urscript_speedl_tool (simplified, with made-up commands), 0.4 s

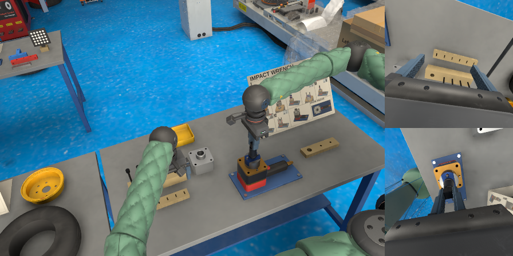R 150 812 790, 0 100 0, -35 0 94, 19. L -150 864 681, 0 100 0, -92 0 -38, 110. Camera 1035, -6 67 74, 100 9 0

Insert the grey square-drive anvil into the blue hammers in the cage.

right: speedl(in_tool([0.000, 0.002, 0.022, 0.00, 0.00, 0.00]), a=5)
right: rq_move(236)
left: speedl(in_tool([0.000, 0.000, 0.000, 0.00, 0.00, 0.00]), a=5)
left: rq_move(0)
